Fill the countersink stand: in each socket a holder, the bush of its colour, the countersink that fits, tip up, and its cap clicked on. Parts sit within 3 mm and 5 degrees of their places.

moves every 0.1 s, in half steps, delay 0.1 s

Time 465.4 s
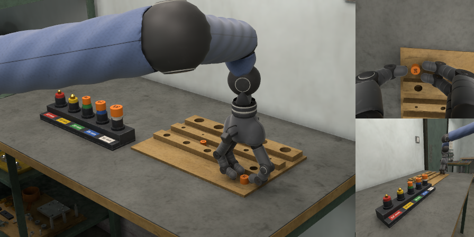C523 R533685578500600500428500569028t500473658i515524660m485524660e495563483

Rt500503500i500495500m500495500
Rt500503500i500495500m500495500
Rt500504500i500495500m500495500
R497498500t500504500i500495500m500495500
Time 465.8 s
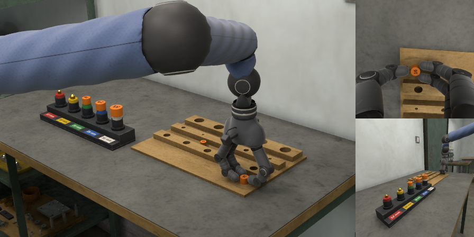C523 R533685578501600500428500569020t500476659i515519660m485519660e495563483

Rt500504500i500495500m500495500
Rt500504500i500495500m500495500
R497496500t500499500i500495500m500501500
R497492500t500500499i500499499m500499499
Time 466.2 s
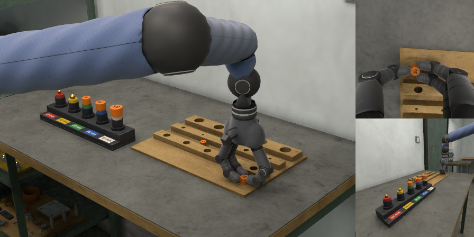C523 R533685578501600500428500569012t500480659i515514661m485515661e495564483

R497488500t500503498i500499498m500497498
R496472502t500506497i500498498m500495498
R493456502t500505498e496484502
R490438507500502500500i500497499e493474502
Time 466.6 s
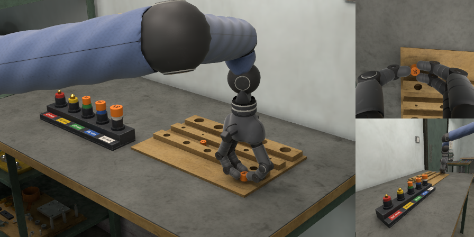C523 R533682578501600500428500569011t500480658i515513660m485515660e495563482

R483428512500504500500e494472505
R470424525499506502500
R459426534497508500500t500505498i500496498m500495498
R443428547499510502500
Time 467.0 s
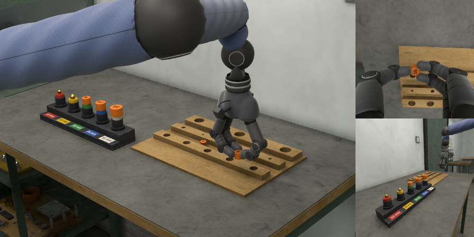C523 R529667582501600500430500572011t500481658i515513660m485514660e493556482

R433428557500512500500t500506498i500495498m500494498e500464533
R426440564500514500500m500494497e501460544
R422456566499514502500t500505498
R422474569499514502500e503462555
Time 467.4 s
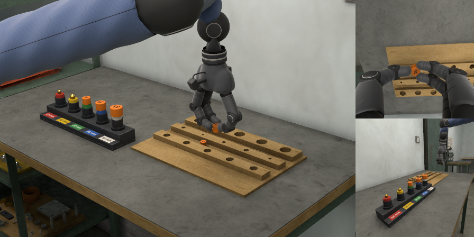C523 R515654594501600500437501578010t500481658i515513660m485514661e492548489

R423488567500516503500e499456560
R420494567502516501500e501464561
R422498566502514501500e506484560
R420498567502514501500e508492565
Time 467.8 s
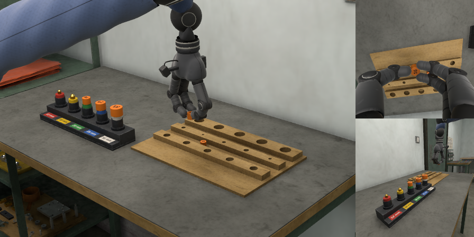C523 R499652608501600499447501584010t500481658i515513660m485514660e493539502

R420498567500516503500e507492566
R422498566500516503500e505490569
R422498566502514501500e503492568
R422498566502514501500e503494568
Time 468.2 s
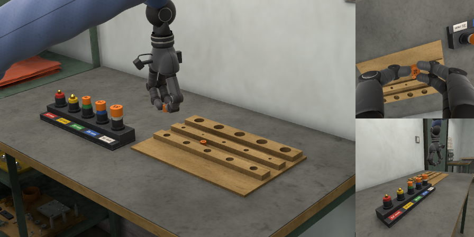C523 R483652622501600499457501590010t500481658i515513660m485514660e493535518

R420496567502514501500e501494574
R420496567502514501500e497494579
R422498566502514501500e495496575
R422498566502516501500e492498580
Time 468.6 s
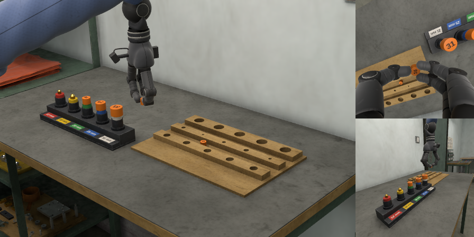C523 R467652636501600499466501594010t500481658i515513660m485514660e493533535

R422498566502516501500e491500581
R420498567502514501500e488500584
R422498566502514501500e485504585
R420496567502514501500e481502584
